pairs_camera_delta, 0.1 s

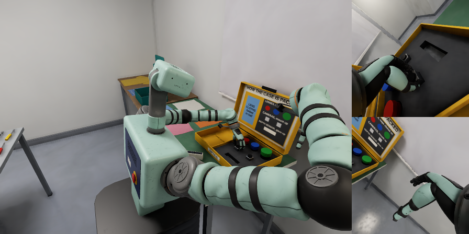R 441 84 611, 4 89 46, 90 -23 37, 81, tips 13 -10 103, 18 89 104, 3 90 105. L 382 185 1132, 8 90 43, -43 -35 83, 25, tips 12 -20 104, 18 -57 105, 3 -58 105. Base. Camera 1556, -4 -89 -46

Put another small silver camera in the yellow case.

R: position x=+0 y=+0 z=+0 rotation rx=+0.0 ry=+0.0 rz=-0.1 | L: position x=+0 y=+3 z=+2 grip=-14 thumb thumb_x=+1 thumb_y=-15 thumb_z=-3 index index_x=+0 index_y=+10 index_z=-2 middle middle_x=+0 middle_y=+5 middle_z=-2 | base forward=+0 left=+0 turn_left=+0.0
